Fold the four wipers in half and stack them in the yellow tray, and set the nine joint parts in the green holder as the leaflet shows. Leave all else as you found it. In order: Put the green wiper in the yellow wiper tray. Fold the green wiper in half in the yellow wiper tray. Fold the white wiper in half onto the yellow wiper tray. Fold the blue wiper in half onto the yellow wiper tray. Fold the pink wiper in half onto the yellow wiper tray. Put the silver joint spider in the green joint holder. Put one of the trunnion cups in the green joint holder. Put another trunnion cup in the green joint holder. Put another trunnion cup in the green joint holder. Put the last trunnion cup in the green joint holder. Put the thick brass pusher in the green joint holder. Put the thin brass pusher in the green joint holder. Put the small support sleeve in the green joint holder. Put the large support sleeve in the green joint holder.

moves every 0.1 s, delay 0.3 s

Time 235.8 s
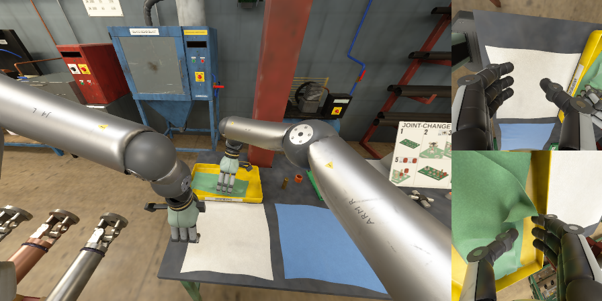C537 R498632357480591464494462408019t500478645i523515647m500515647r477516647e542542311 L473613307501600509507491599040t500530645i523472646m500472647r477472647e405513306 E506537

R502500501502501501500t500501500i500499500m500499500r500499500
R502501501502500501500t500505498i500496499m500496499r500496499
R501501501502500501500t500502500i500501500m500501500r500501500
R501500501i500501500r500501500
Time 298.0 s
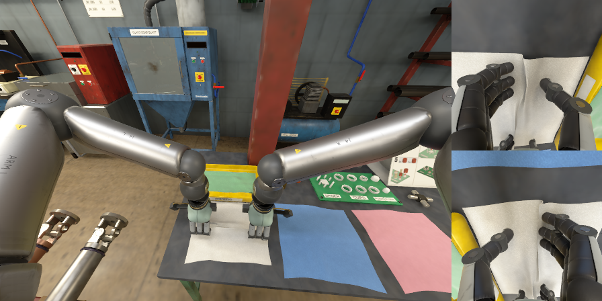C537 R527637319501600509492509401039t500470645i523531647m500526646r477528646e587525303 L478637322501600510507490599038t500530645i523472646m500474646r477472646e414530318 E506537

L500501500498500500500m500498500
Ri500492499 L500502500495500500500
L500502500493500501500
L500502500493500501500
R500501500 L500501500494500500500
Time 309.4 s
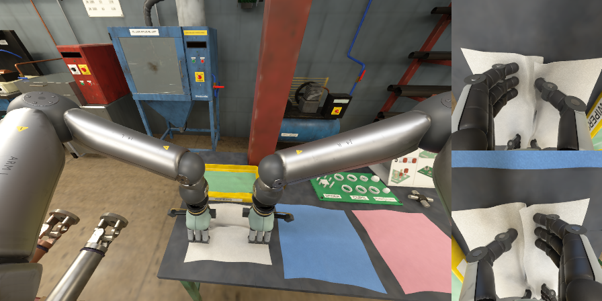C537 R527638313500600500492500400023t500478644i523518647m500519646r477519646e589526303 L477638314500600499508501600022t500520644i523480646m500480646r477480646e414531318 E506537

R501501503t500511496i500492498m500495498 L500499503t500496499i500503499m500504499
R500501503t500498501i500502500m500500501r500500501 L501499503t500497500i500503500r500503500
R500500503t500495503i500502501m500503502r500503502 L501499502m500503500
Rt500499502i500500501m500501501r500501501
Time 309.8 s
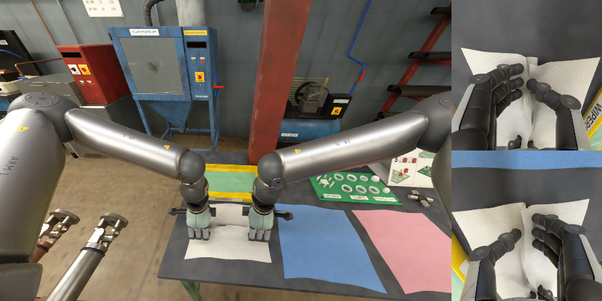C537 R527638315500600500492500400009t500487642i523515646m500513645r477513645e588527303 L477638316500600500508500600002t500508640i523487644m500489645r477488645e414531318 E506537

Rt500507498i500496499m500497499r500497499 Lt500501501m500502500
Rt500511496i500493498m500495498r500494498 Lt500502502i500500501m500501500r500499501
Lt500503502i500499501m500500501
Rt500504499m500497500 Lt500504502i500498501r500498501
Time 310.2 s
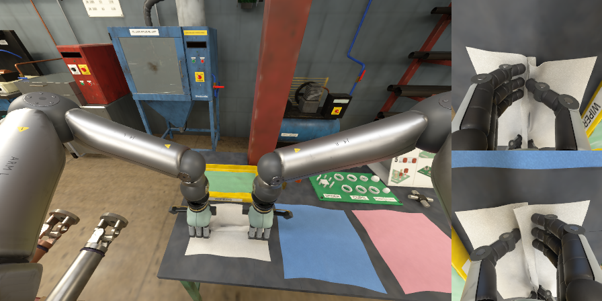C537 R527638316500600500492500400012t500484644i523515646m500514646r477515646e588527303 L478638317500600500508500600000t500507641i523489645m500490645r477490645e414531318 E506537

Rt500500501i500499500m500498500r500499500 Li500499501r500499501
Rt500498502i500501501m500499501r500501501
Rt500497501 Lt500502501m500499500
Rt500497501 Lt500502501
Ri500501501r500501501 Li500499500
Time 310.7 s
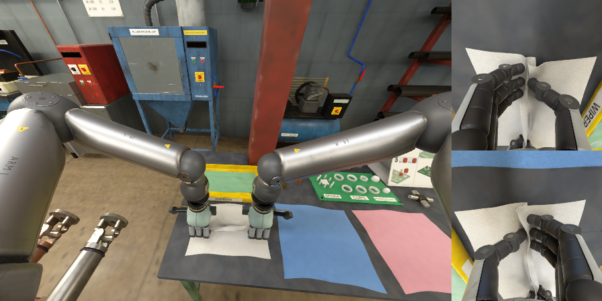C537 R527639316500600500492500400002t500491642i523509644m500511645r477510645e588527304 L478638317500600500508500600003t500511643i523488646m500490646r477488646e414531318 E506537

Rt500498501m500501500
Ri500501501
Rt500498502m500501501 Li500499501
Rt500498501r500501501 Lt500501501
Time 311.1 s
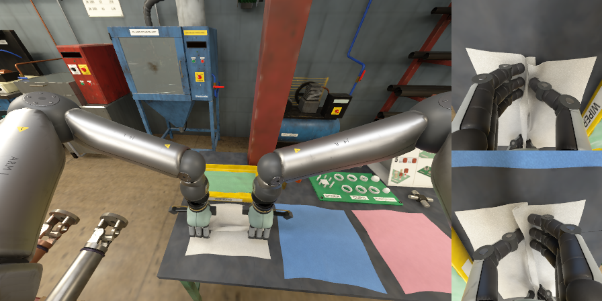C537 R527638316500600500492500400006t500488644i523511646m500511646r477511646e588527303 L478638317500600500508500600006t500512644i523488646m500489646r477488646e414531318 E506537

Rt500497501i500504501m500503501r500503501
Rt500496501i500505501m500504501r500504501 Lt500497501i500503501m500506499r500503501
Ri500505501r500505501 Lt500489496m500508497
Rt500496501i500505501m500504501 Lt500489496i500504500r500504500
Rr500504501 Lm500507497
Rm500503501
hold
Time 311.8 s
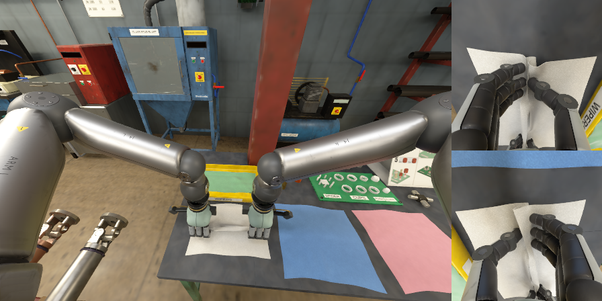C537 R527638316500600500492500400011t500485645i523514646m500514646r477514647e588527304 L478637317500600500508500600000t500509644i523490647m500492645r477490647e414531318 E506537

Rm500503500r500503500
hold
Rt500498500
hold
Rm500499500r500499500
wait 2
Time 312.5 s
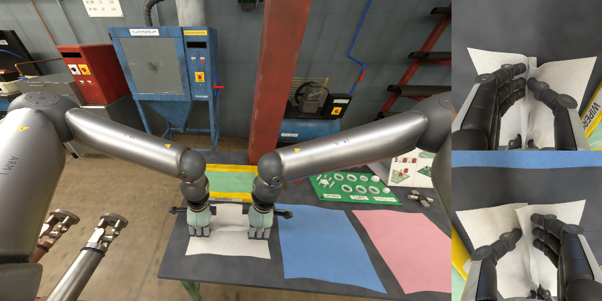C537 R527638316500600500492500400015t500483645i523515646m500516646r477516646e588527304 L478637317499600500508500600000t500509644i523490647m500492645r477492647e414531319 E506537

Ri500497500m500492497r500497500
Rt500510497
Ri500497500m500492497
Ri500497500m500493497r500497500
Ri500497501m500494498r500497501
Ri500496500r500497500
Ri500496500m500494498r500496500
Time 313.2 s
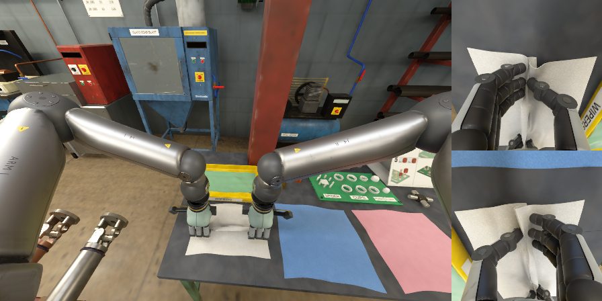C537 R527638316500600500492500400003t500488643i523513646m500508644r477514647e588527304 L478637317499600500508500600000t500509644i523490647m500492645r477492647e414531319 E506537

Rm500493497r500495499
hold
Rr500498500
hold
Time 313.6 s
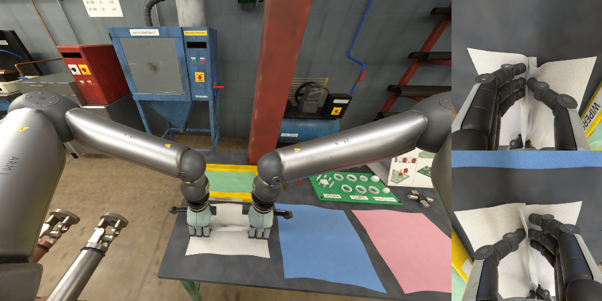C537 R527638316500600500492500400000t500490643i523512647m500508644r477511647e588527304 L478637317499600500508500600000t500509644i523490647m500492645r477492647e414531319 E506537

hold
R501496500 L500495500
R501490500e502492496 L500489500
R500483499e502487494 L500482500
R499477498 L500476500
R498474499 L499474501
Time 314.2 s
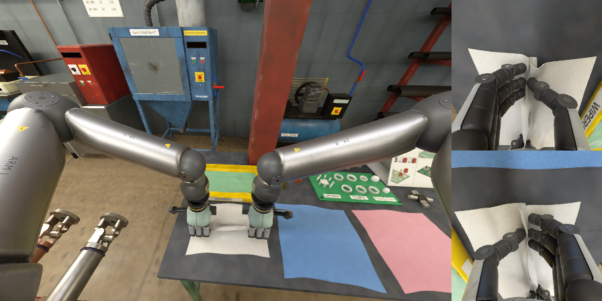C537 R527638316500600500492500400000t500490643i523510647m500508644r477508647e588526303 L478637317499600500508500600000t500509644i523491647m500492645r477492647e414531318 E506537

R498475500 L498474503
R497475501 L498475504
R497476502 L497476505e495485491
R496477504 L496477506
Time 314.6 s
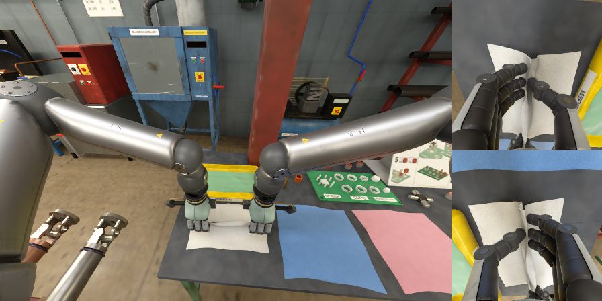C537 R527629316500600500492500400000t500490643i523509647m500508644r477508647e589520300 L477628317500600500508500600000t500509644i523492647m500492645r477492647e411525315 E506537

R495477506 L495477508
R493478508 L494478510
R493480510e492488496 L493480511e497485490
R493482510 L493482512e500481488
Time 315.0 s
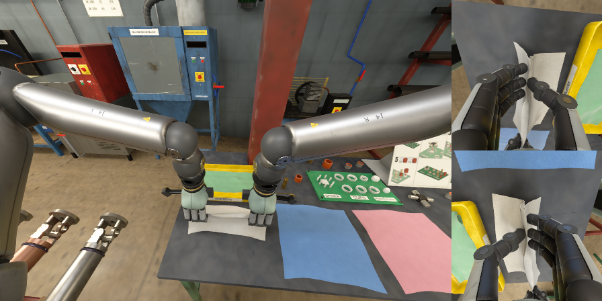C537 R525618317500600500492500400000t500490643i523509647m500508644r477508647e590514297 L476617320500600500508500600000t500509644i523492647m500492645r477492647e408519311 E506537

R493483510 L494483511e500485490
R494487508 L495487509
R496490507 L495491507
L498495503
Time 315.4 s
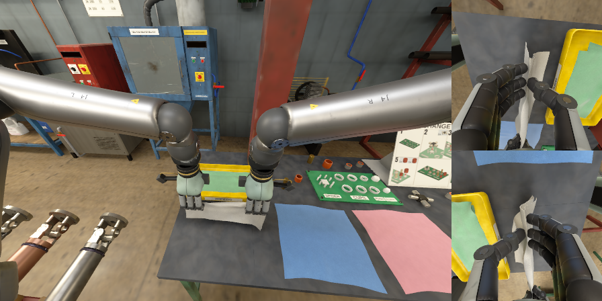C537 R523609321500600500492500400000t500490643i523509647m500508644r477508647e587509295 L473608325500600500508500600000t500509644i523492647m500492645r477492647e406512307 E506537

R500498500 L500498500
hold
hold
hold
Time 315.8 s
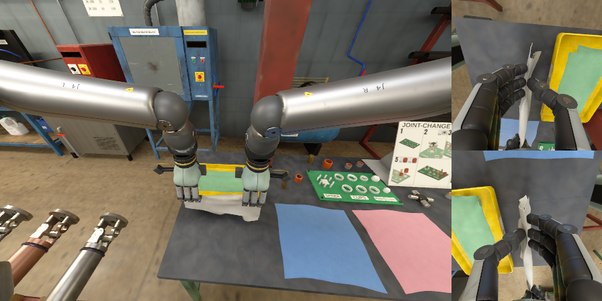C537 R521605325500600500492500400000t500490643i523509647m500508644r477508647e584507295 L471604328500600500508500600000t500509644i523492647m500492645r477492647e405510304 E506537

hold
hold
hold
hold
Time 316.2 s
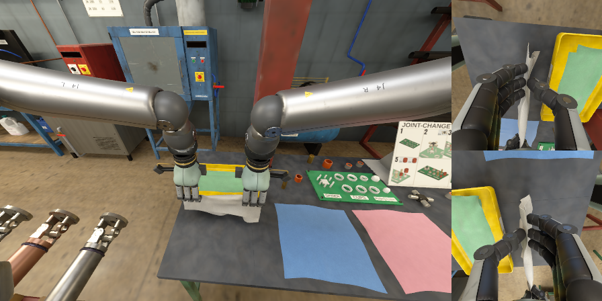C537 R521605325500600500492500400000t500490643i523509647m500508644r477508647e584507295 L471604328500600500508500600000t500509644i523492647m500492645r477492647e405510305 E506537

hold
hold
R501500504 L501500503
R501500509 L501501508
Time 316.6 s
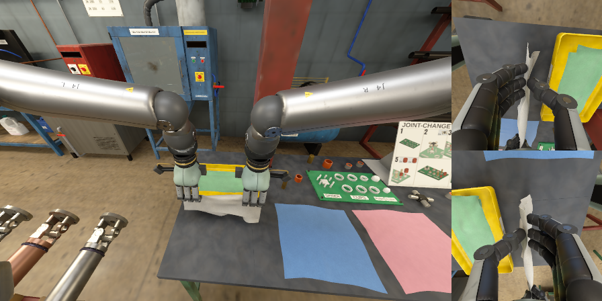C537 R521605325500600500492500400000t500490643i523509647m500508644r477508647e584507295 L471604328500600500508500600000t500509644i523492647m500492645r477492647e405510305 E506537

R501501514 L501502514
R501500518 L501502519
R502500520 L502502521
R502500519 L502501520
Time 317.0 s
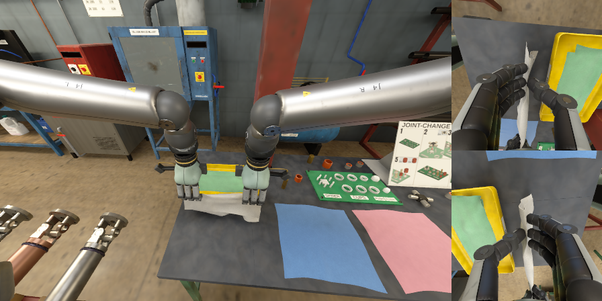C537 R521605327500600500492500400000t500490643i523509647m500508644r477508647e584508295 L472605330500600500508500600000t500509644i523492647m500492645r477492647e406511305 E506537

R502500519 L502501520
R502500518 L502502520
R502500518 L502502520
R501500518 L501502520e514501506
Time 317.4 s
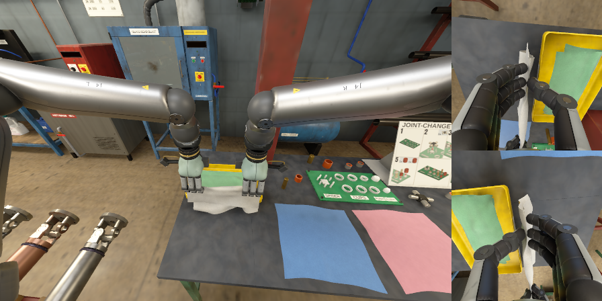C537 R521606335500600500492500400000t500490643i523509647m500508644r477508647e581509297 L472606339500600500508500600000t500509644i523492647m500492645r477492647e409512308 E506537

R501500517 L501503520
R501500516 L502502520
R501500516 L502502520
R502500515 L502501520
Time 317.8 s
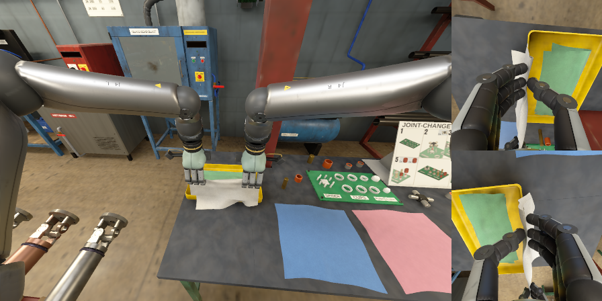C537 R522606344500600500492500400000t500490643i523509647m500508644r477508647e578510299 L473607348500600499508501600000t500509644i523492647m500492645r477492647e414513310 E506537

R502500514 L502501520
R501500514 L502501520
R500500513 L503501520
R501500511 L502500520
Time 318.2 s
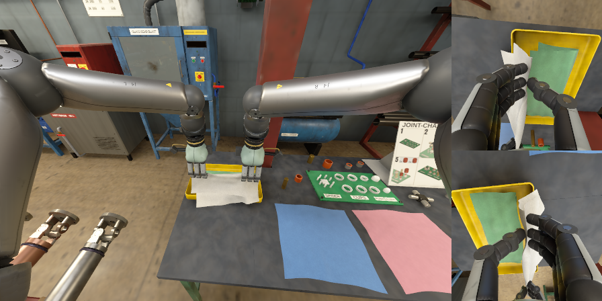C537 R523606351500600500492500400000t500490643i523509647m500508644r477508647e574512300 L474608358500600500508500600000t500509644i523492647m500492645r477492647e419514312 E506537

R501500509e491501502 L502500518
R500499508 L502500515
R500499506 L502499511
R501500504 L501499509
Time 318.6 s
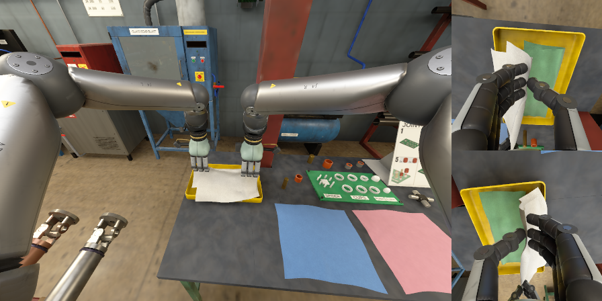C537 R523607357500600500492500400000t500490643i523509647m500508644r477508647e570513302 L475608367500600500508500600000t500509644i523492647m500492645r477492647e425516315 E506537

hold
R500499499
hold
hold
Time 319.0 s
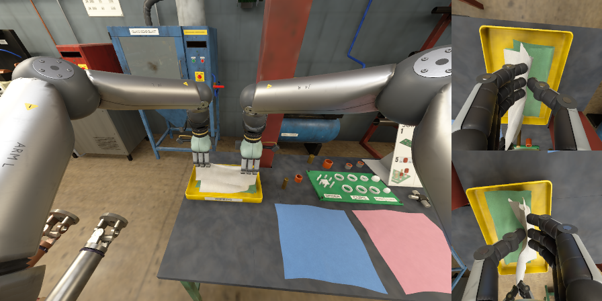C537 R523607361500600500492500400000t500490643i523509647m500508644r477508647e567513302 L475609374500600500508500600000t500509644i523492647m500492645r477492647e430518317 E506537

L501499499
hold
R501499499500500501500 L500500499500500501500
hold
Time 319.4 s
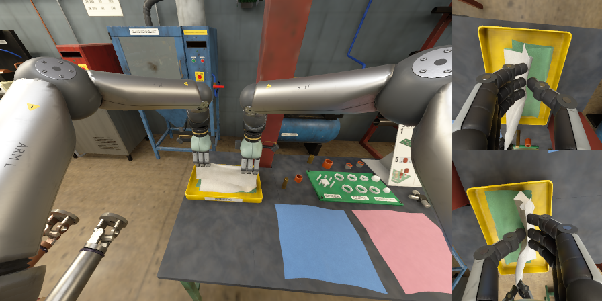C537 R523607361500600500492500400000t500490643i523509647m500508644r477508647e567513302 L475609374500600500508500600000t500509644i523492647m500492645r477492647e430518317 E506537

L501499498
hold
hold
hold
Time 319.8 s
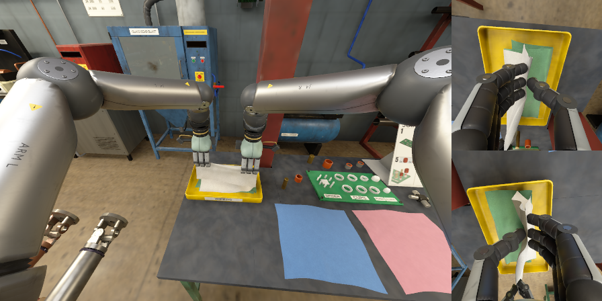C537 R523607361500600500492500400000t500490643i523509647m500508644r477508647e568513302 L475609374499600500508500600000t500509644i523492647m500492645r477492647e430518317 E506537

L500499499
hold
hold
hold
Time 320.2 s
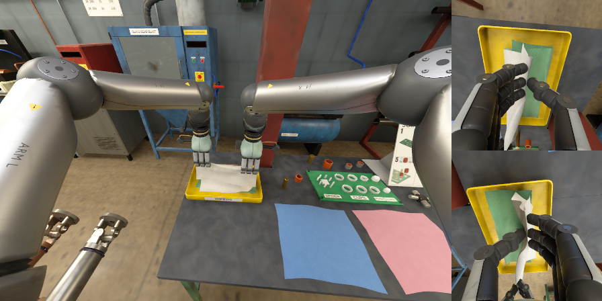C537 R523607361500600500492500400000t500490643i523509647m500508644r477508647e568513302 L475609374499600500508500600000t500509644i523492647m500492645r477492647e431518317 E506537

hold
hold
hold
hold
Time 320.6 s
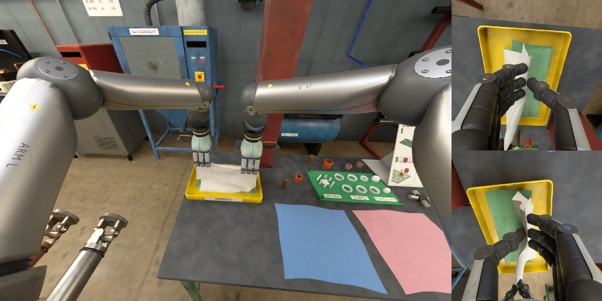C537 R523607361500600500492500400000t500490643i523509647m500508644r477508647e568513302 L475609374499600500508500600000t500509644i523492647m500492645r477492647e431518317 E506537

R500496497 L500499497
R499492495 L500499496
R499489492 L500499493
R499489490 L500500491
R499491488 L501500490
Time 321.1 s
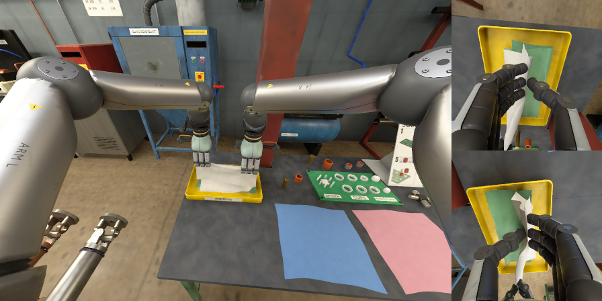C537 R523606360500600500492500400000t500490643i523509647m500508644r477508647e568512302 L475609373499600500508500600000t500509644i523492647m500492645r477492647e430518316 E506537

R499494487 L501501490
R499496487 L500501489
R499497487 L500501489
R499498488 L500501491
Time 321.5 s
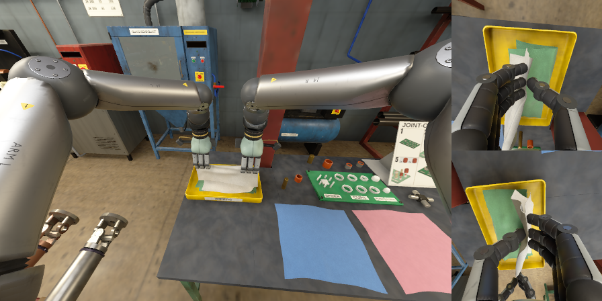C537 R522602356500600500492500400000t500490643i523509647m500508644r477508647e571510300 L476609370499600500508500600000t500509644i523492647m500492645r477492647e427517316 E506537

R499499491 L500501493
R500499495
hold
hold
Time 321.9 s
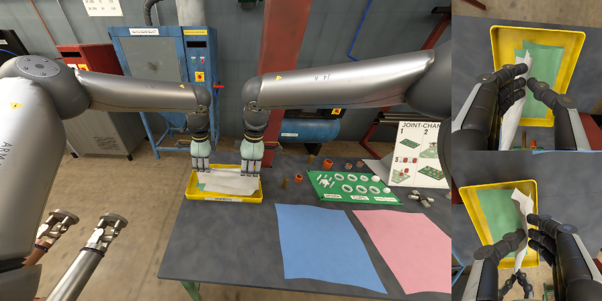C537 R521601352500600500492500400000t500490643i523509647m500508644r477508647e573509299 L475610367499600500508500600000t500509644i523492647m500492645r477492647e425517316 E506537

hold
hold
hold
hold
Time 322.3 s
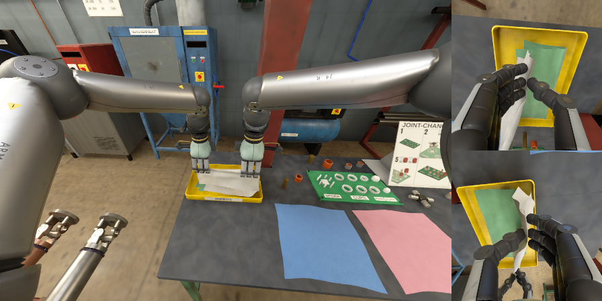C537 R521601351500600500492500400000t500490643i523509647m500508644r477508647e573509299 L475610366499600500508500600000t500509644i523492647m500492645r477492647e425517315 E506537

hold
hold
hold
hold
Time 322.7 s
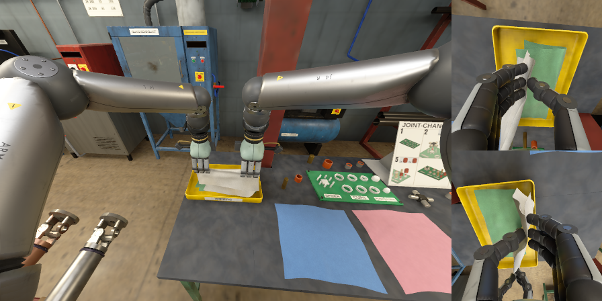C537 R521601351500600500492500400000t500490643i523509647m500508644r477508647e573509299 L475610366499600500508500600000t500509644i523492647m500492645r477492647e425517315 E506537

hold
hold
R499502499 L498499498
R497505499 L495498498
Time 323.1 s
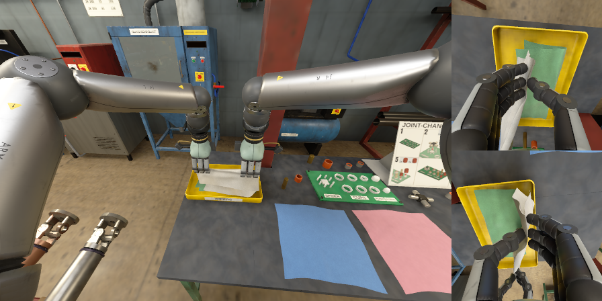C537 R521601351500600500492500400000t500490643i523509647m500508644r477508647e573509299 L475610366499600500508500600000t500509644i523492647m500492645r477492647e425517315 E506537

R496509500 L493498497
R495511502 L492498497
R496512504 L493498497
R498511505 L494499496
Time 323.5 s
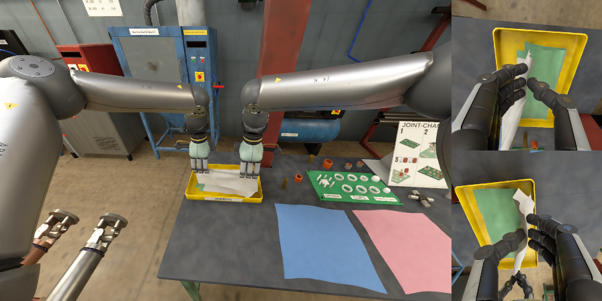C537 R520603351500600500492500400000t500490643i523509647m500508644r477508647e573509299 L474610366499600500508500600000t500509644i523492647m500492645r477492647e424517315 E506537

R500510506 L496500496e498499499
R500508506 L497501496e500499499
R500506505
R501504504 L499500497
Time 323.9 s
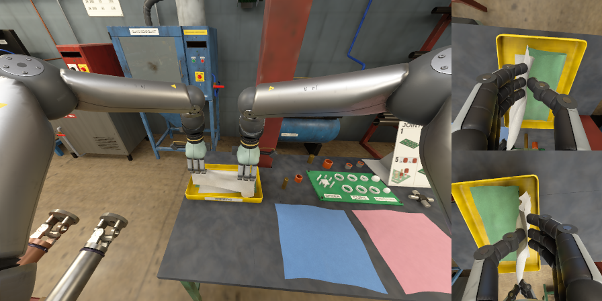C537 R519609354500600500492500400000t500490643i523509647m500508644r477508647e570514302 L471610364499600500508500600000t500509644i523492647m500492645r477492647e421516314 E506537

hold
hold
L501499499
hold
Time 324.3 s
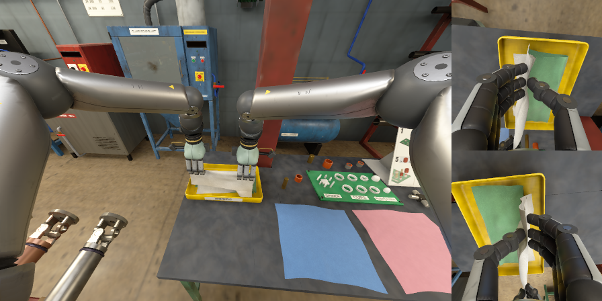C537 R519611356500600500492500400000t500490643i523509647m500508644r477508647e569515303 L470610364499600500508500600000t500509644i523492647m500492645r477492647e420516314 E506537

hold
R500500499
hold
R501502499 L501502497
R503503499 L502504495
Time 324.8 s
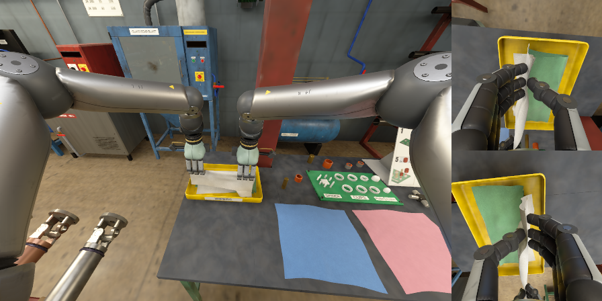C537 R519611356500600500492500400000t500490643i523509647m500508644r477508647e569515303 L470610364499600500508500600000t500509644i523492647m500492645r477492647e420516314 E506537

R505505499 L504504493
R506505498 L505504491
R505504497 L505502489
R504502497 L504500490
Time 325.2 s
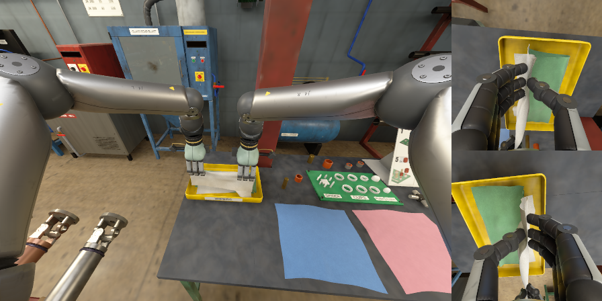C537 R520612356500600500492500400000t500490643i523509647m500508644r477508647e569516303 L471611363499600500508500600000t500509644i523492647m500492645r477492647e420516314 E506537

R504500496 L503499491
R504499497 L503500493
R502499498
L501499498
